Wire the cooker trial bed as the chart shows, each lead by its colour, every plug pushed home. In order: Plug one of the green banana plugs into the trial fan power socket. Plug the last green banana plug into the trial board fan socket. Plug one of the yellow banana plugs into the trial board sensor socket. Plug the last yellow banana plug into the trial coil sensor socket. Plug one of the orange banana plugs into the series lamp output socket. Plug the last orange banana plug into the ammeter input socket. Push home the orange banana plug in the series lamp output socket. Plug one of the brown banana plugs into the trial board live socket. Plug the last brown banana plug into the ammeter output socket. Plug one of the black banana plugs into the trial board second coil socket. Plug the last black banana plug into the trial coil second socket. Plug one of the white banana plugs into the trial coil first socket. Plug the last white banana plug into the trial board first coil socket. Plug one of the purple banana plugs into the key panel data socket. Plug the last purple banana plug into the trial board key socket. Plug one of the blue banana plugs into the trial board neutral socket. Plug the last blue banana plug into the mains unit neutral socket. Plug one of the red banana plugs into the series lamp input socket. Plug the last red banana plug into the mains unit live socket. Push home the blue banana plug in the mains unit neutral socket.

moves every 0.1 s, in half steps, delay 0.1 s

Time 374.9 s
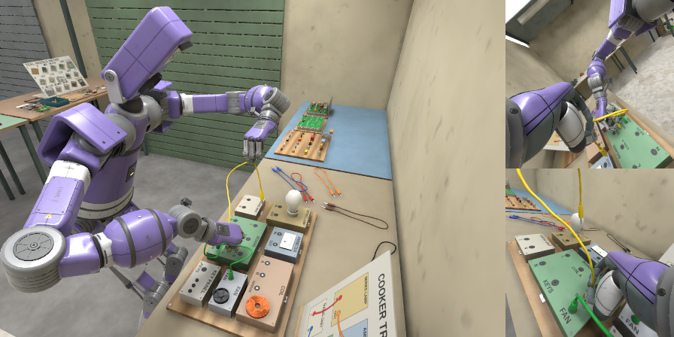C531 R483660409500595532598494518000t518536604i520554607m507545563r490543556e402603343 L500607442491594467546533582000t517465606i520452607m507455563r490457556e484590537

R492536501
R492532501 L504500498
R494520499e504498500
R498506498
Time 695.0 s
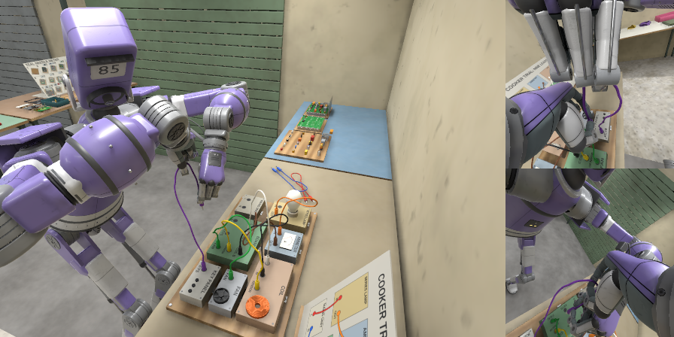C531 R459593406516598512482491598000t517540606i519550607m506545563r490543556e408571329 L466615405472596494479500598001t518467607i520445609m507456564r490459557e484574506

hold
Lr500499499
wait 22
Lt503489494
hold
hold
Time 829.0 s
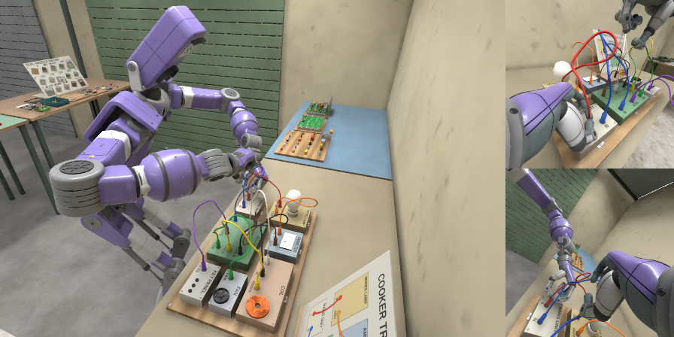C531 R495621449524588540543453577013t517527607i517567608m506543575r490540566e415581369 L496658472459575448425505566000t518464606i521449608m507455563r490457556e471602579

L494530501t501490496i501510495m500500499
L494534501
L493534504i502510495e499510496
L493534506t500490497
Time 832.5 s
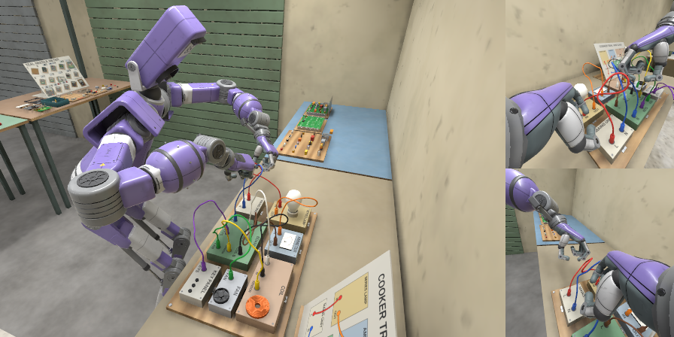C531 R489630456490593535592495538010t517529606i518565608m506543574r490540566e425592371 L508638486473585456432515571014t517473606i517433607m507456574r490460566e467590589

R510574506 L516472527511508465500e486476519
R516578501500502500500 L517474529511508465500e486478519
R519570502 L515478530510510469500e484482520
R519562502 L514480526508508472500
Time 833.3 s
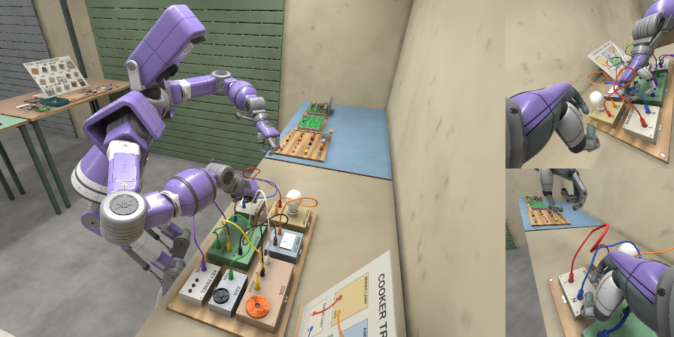C531 R494656458488593535594500534010t517529606i518565608m506543574r490540566e429606375 L516629498509595469451531581014t517473606i517433607m507456574r490460566e461583596

hold
L500500500
R500500500
hold
hold
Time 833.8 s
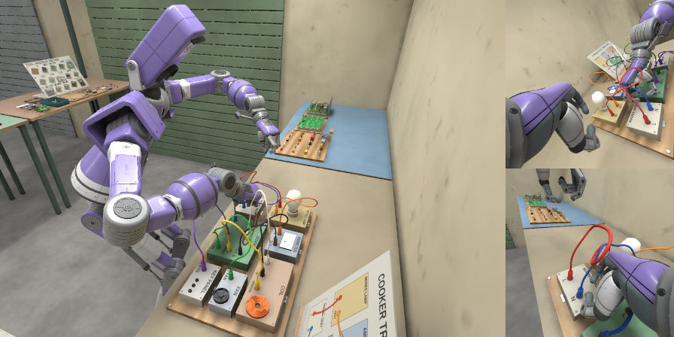C531 R494658458488593535594500534010t517529606i518565608m506543574r490540566e429607375 L516628498511595470452532582014t517473606i517433607m507456574r490460566e461583596

R496504509
R494508518
R494508520
R495506515
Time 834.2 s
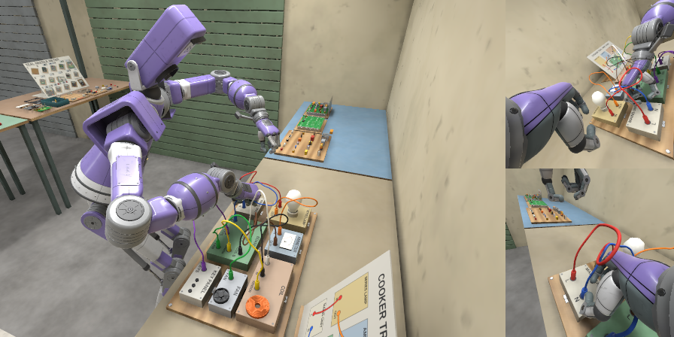C531 R493659461488593535594500534010t517529606i518565608m506543574r490540566e430609376 L516628498511595470452532582014t517473606i517433607m507456574r490460566e461583596

R496504509
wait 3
Rt500501500i500499500
Rt500505500i500495500
hold
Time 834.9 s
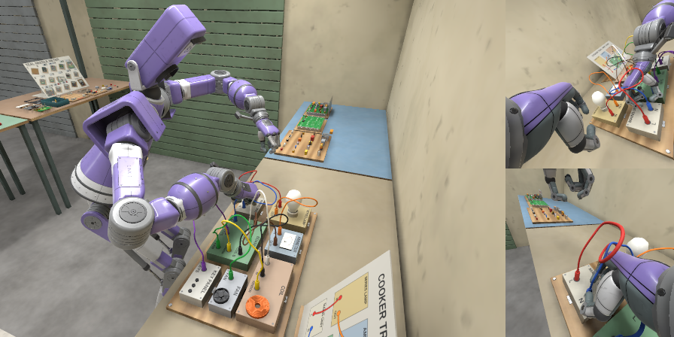C531 R493660462488593535594500534010t517529606i518565608m506543574r490540566e431611376 L516628498511595470452532582014t517473606i517433607m507456574r490460566e461583596

Ri501495500
Ri501495500
Rt500501500i501495500
Rt500501500i500495500
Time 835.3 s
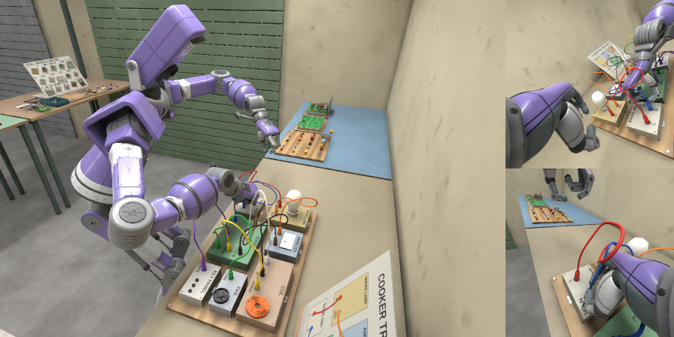C531 R493660462488593535594500534002t517534606i518559608m506543574r490540566e431610376 L516629498511595470452532582014t517473606i517433607m507456574r490460566e461583596

Rt500503500i500495500
Rt500498500i500495499
Rt500500499i500499499
Rt501504498i501496497m500500498r500501498
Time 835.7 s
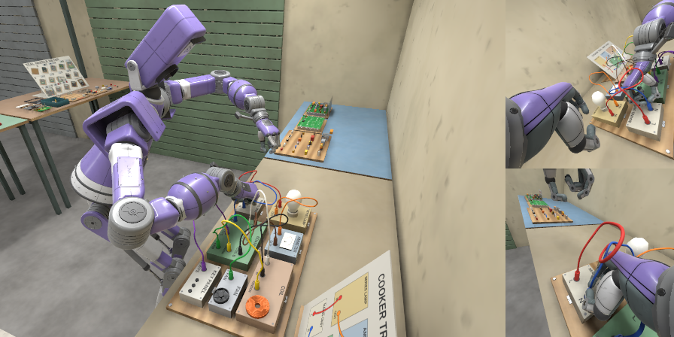C531 R493659462488593535594500534000t517535606i519554608m506543574r490540566e431610376 L516628498511595470452532582014t517473606i517433607m507456574r490460566e461583596

Rt501506498i501496497m500500497r500500497
Rm500500497r500500497
Rt501506498i501495498m500500497r500500497
Rt501506497i501494497m500500497r500500497
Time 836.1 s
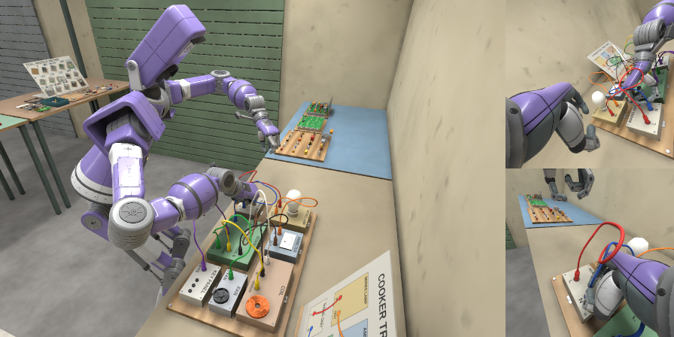C531 R493660462488593535594500534000t518536606i519553607m506543571r490540563e431610376 L516628498511595470452532582014t517473606i517433607m507456574r490460566e461583596

Rt500504498i500496498m500500497r500500497
R500500500m500500497r500501497
Rm500500497
R500498500m500500497r500501498
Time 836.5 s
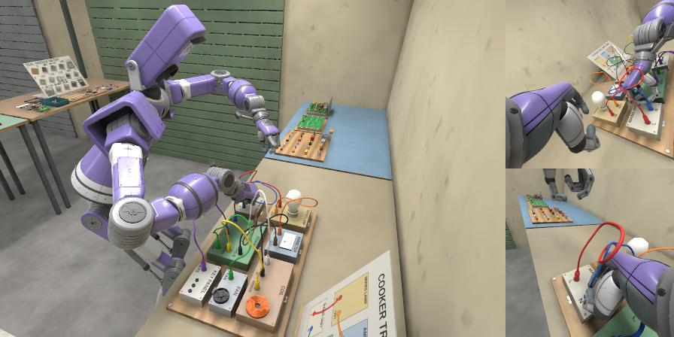C531 R493659462488593535594500534000t517536606i519553608m507543567r490541559e431610376 L516629498511595470452532582014t517473606i517433607m507456574r490460566e461583596

hold
Rm500501498r500501498
hold
Ri501495498m500501499r500501499
hold
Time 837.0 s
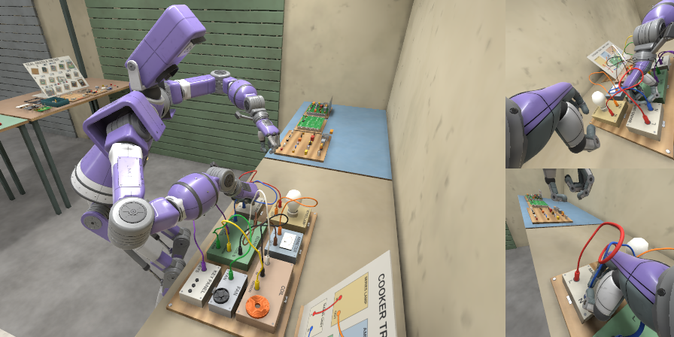C531 R493659462488593535594500534000t517536606i519553608m507544564r490542556e431610376 L516628498511595470452532582014t517473606i517433607m507456574r490460566e461583596

R500496500
Rt501505498
Rt501506498i501494497
Rt501507497i501493496
hold
Rt501506497i501494496
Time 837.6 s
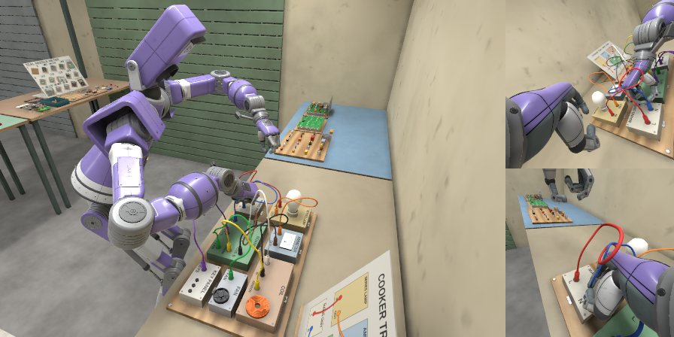C531 R493659462488593535594500534000t517536607i519553609m507545562r490543556e431610376 L516629498511595470452532582014t517473606i517433607m507456574r490460566e461583596

Rm500501499
R500498500t501505498
hold
Rt501507497i501493496
Rt501508496i502492495
Rt501509495
Rt501511494i502490493
Ri500489493
R500496500t502511494
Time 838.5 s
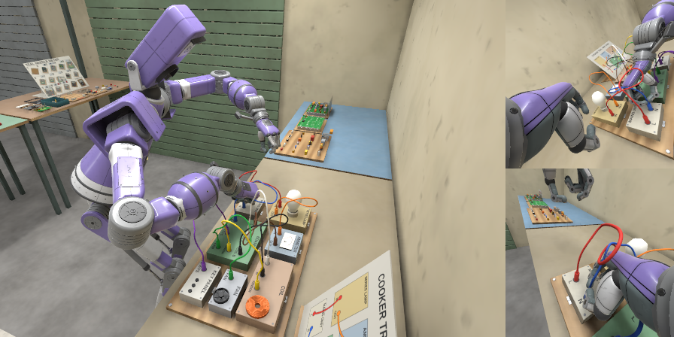C531 R493659462488593535594500534000t517536607i521552609m507545562r490543556e431610376 L516629498511595470452532582014t517473606i517433607m507456574r490460566e461583596

hold
Rt502512494
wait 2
Rt502511494
Rt502505496i500496495m500499504r500499502
Rt501497499i499506498m500499506r500499505
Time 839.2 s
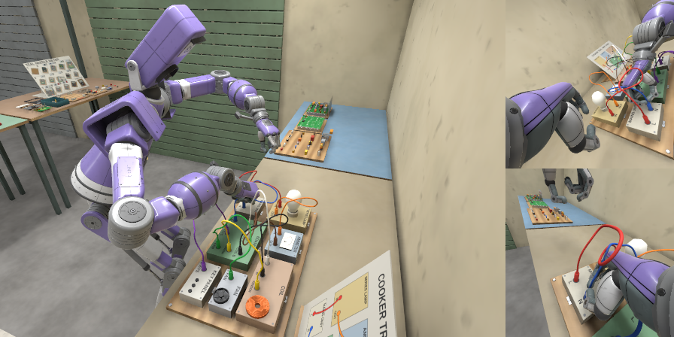C531 R493658462488593535594500534000t516537607i520552609m507545562r490543556e431610376 L516629498511595470452532582014t517473606i517433607m507456574r490460566e461583596

Rt501492501i498512499m500499508r500500507
Rt501491502i498513500m500500506r500500506
Rt500494500m500500506r500499505
Rt500498499i499503500
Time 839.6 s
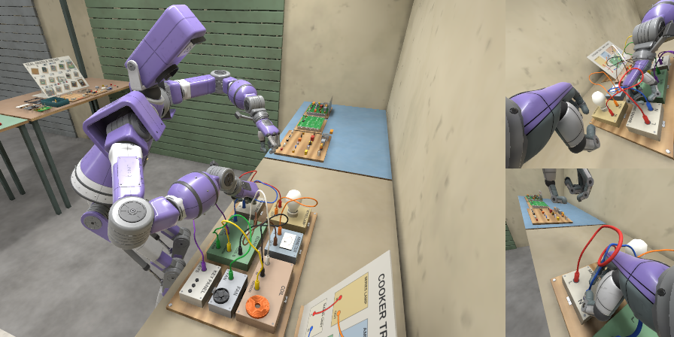C531 R493658462488593535594500534010t517529608i518564608m507544571r490542564e431610376 L516628498511595470452532582014t517473606i517433607m507456574r490460566e461583596

Rm500499502r500499502
Ri500499500
hold
R501496496
R504486483
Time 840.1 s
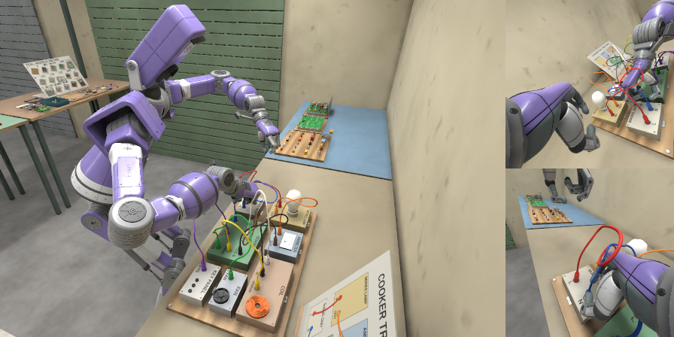C531 R493658462488593535594500534011t517528607i517565608m507543574r490540566e431610376 L516629498511595470452532582014t517473606i517433607m507456574r490460566e461583596

R504470472
R495450478
R486430491
R482414494
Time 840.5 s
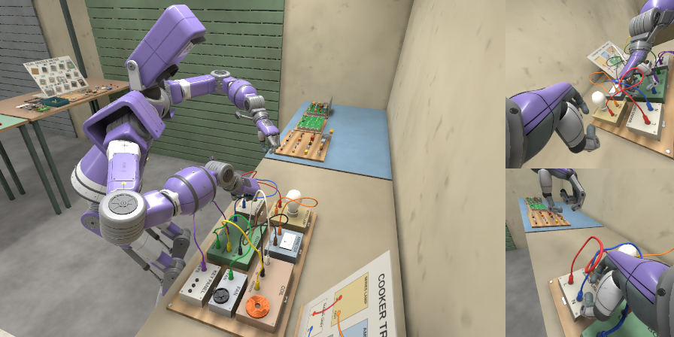C531 R493650458488593535594500534011t517528607i517565608m507543574r490540566e429604374 L516629498511595470452532582014t517473606i517433607m507456574r490460566e461583596

R486404493
R494402491
R501402487500504500500
R511406483500514500500
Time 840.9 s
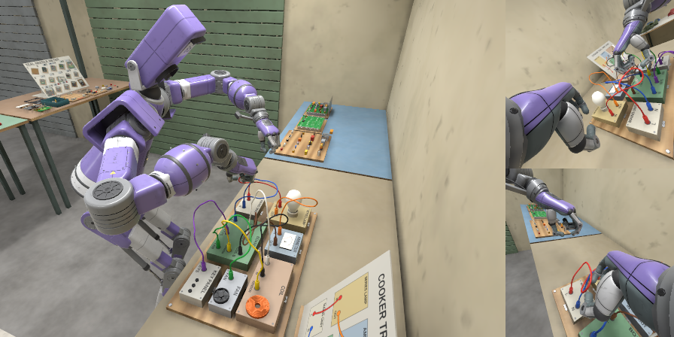C531 R491626456489593535595499532011t517528607i517565608m507543574r490540566e427593371 L516629498511595470452532582014t517473606i517433607m507456574r490460566e461583596

R514420481500524502500
R517440482500532502500
R517454482500536500500
R517460484500536500500
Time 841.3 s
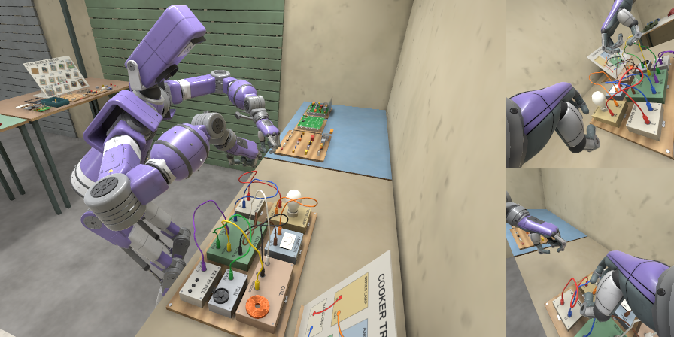C531 R494613452495593537599500514011t517528607i517565608m507543574r490540566e429592372 L516629498511595470452532582014t517473606i517433607m507456574r490460566e461583596

R517464484500534500500
R517470486500534500500
R520476488500532500500
R521484491500528500500e536504515
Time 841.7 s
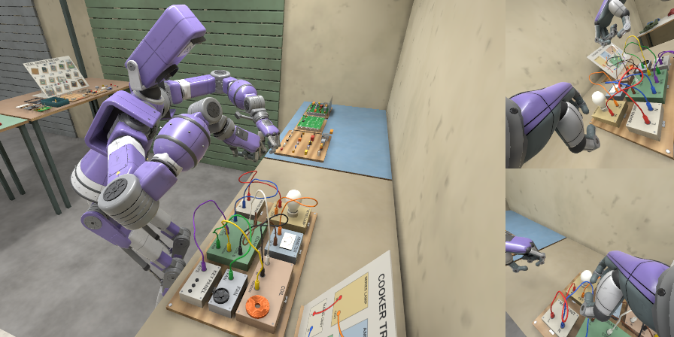C531 R498606449505593537599500487011t517528607i517565608m507543574r490540566e435593374 L516628498511595470452532582014t517473606i517433607m507456574r490460566e461583596

R521490493498524500500
R519496494498522500500
R522498495500522500500
R523504495500520500500
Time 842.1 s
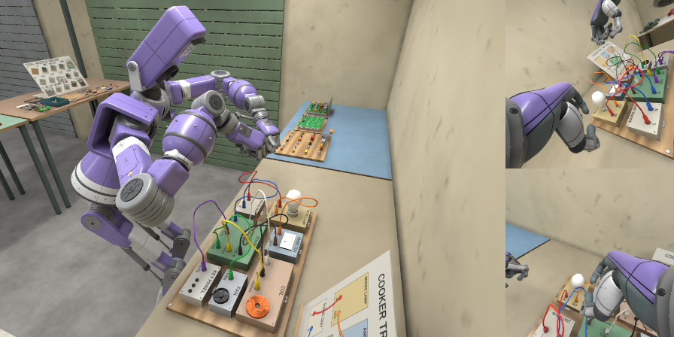C531 R503604447512593535595500469011t517528607i517565608m507543574r490540566e442595377 L516628498511595470452532582014t517473606i517433607m507456574r490460566e461583596

R525506495500520500500
R528506496500522500500
R526506496500522500500
R526508496498522500500
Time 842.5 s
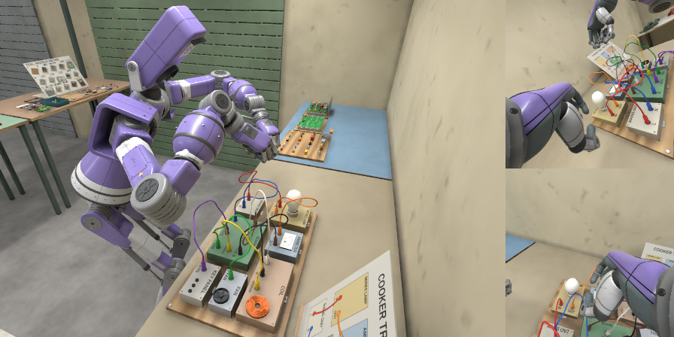C531 R509605446518593533588500453011t517528607i517565608m507543574r490540566e450597382 L516629498511595470452532582014t517473606i517433607m507456574r490460566e461583596

R526508496498522500500
R526508498500522500500
R526506496500522498500e519494512
R528506496500522498500e516484509
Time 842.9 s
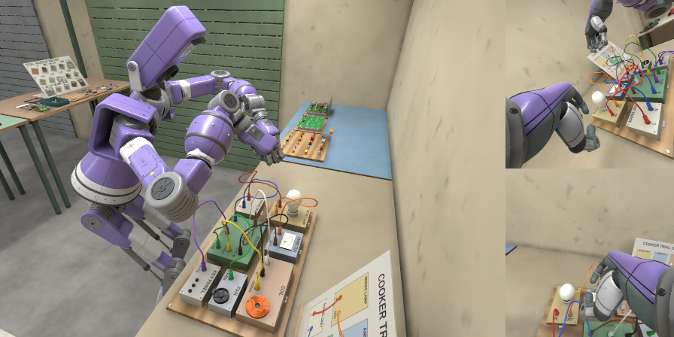C531 R514607445522593530580500441011t517528607i517565608m507543574r490540566e454598385 L516629498511595470452532582014t517473606i517433607m507456574r490460566e461583596

R528506496500522500500e519482510
R526508496500520500500e517482511
R524506497500520500500e517484513
R522506497500518500500e517486515
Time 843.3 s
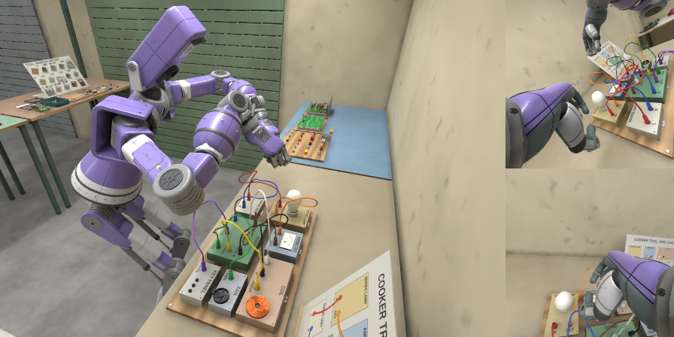C531 R520608444527593526570500428011t517528607i517565608m507543574r490540566e458595387 L516628498511595470452532582014t517473606i517433607m507456574r490460566e461583596

R516506499498512500500e512490510
R510502500500506500500e508490507
Re500490498
hold
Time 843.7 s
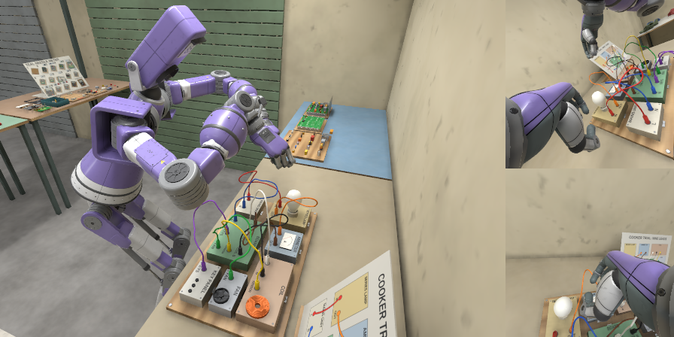C531 R523609443529593524564500423011t517528607i517565608m507543574r490540566e461592389 L516629498511595470452532582014t517473606i517433607m507456574r490460566e461583596

hold
hold
R498480498t500496500i500504500e500482498 L498480502t499504500i499496500
R495458497500498500500t499491500i499510500e500466498 L497458507t499509500i499490500
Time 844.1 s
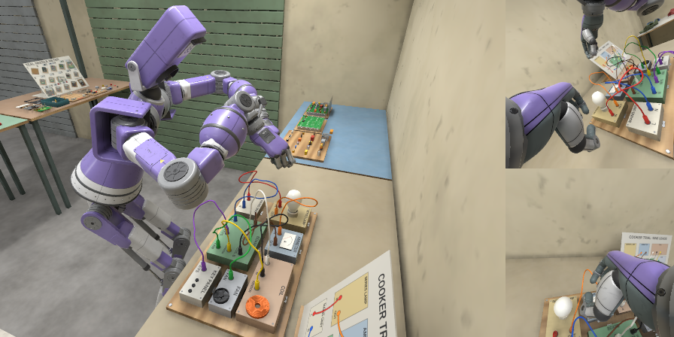C531 R523608444529593524564500423011t517528607i517565608m507543574r490540566e461591389 L516628498511595470452531582014t517474606i517433607m507456574r490460566e461583596

R484444491500492500500t498487502i498514502e490464490 L491442516t497514506i498485506
R472442484500486500500t497484510i498517511 L484440528t498516513i498483515
R459446472500478500500t498485515i498514517 L477438544t499514516i499488516
R448452466500472500500t501488514i500508513 L469442558t503509512
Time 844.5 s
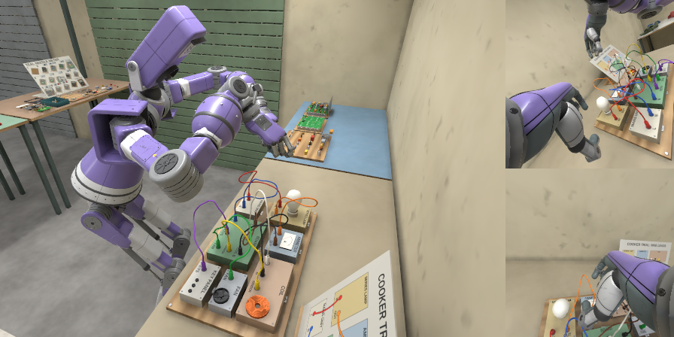C531 R518595440526593527572500430040t515510616i515586619m507543574r490540566e455584384 L513614505511595470452532582044t515492619i515412622m507456574r490460566e455578601

R443460465500472500500t503493508i500505506 L466448561t501505506i501498504e448486542
R448464466500472500500t501498503 L468452560e446490536
R455468471500476500500t500499501 L473458553t500501500i500499500e453494529
R462472475500480500500 L477464544t499500500e460494523
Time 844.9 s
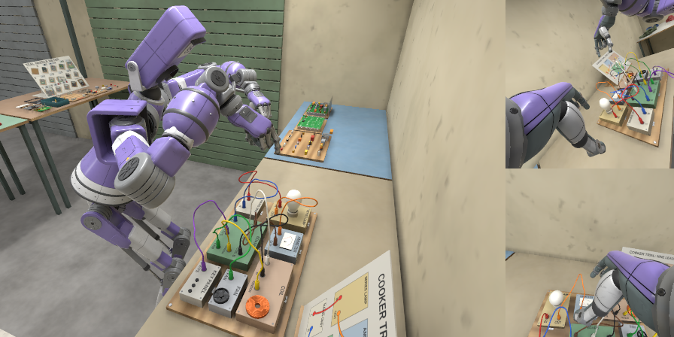C531 R507588434521593531583500445049t517504624i515591625m507543574r490540566e444582377 L507604516511595470452532582049t516497625i515410626m507456574r490460566e446576608

R471480480500484500500t499499500 L481472535
R478484482500486500500 L486478528t499500500
R488490490t499500500 L493488516
hold
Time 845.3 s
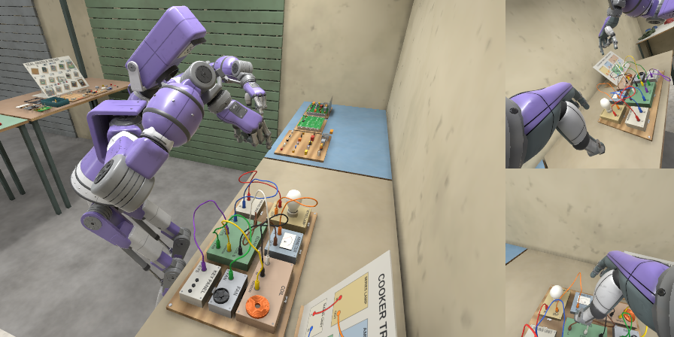C531 R500583430518593533589499455049t515503624i515591625m507543574r490540566e434581373 L503598524511595470452532582049t515497625i515410625m507456574r490460566e439576612

hold
R500502500 L500502500
hold
hold
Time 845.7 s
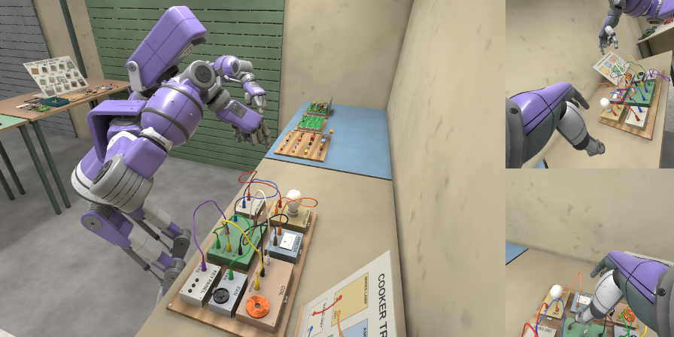C531 R501584430518593533589499454049t515503624i515591625m507543574r490540566e434581373 L503599524511595470452532582049t515497625i515410625m507456574r490460566e439576612

hold
hold
hold
hold
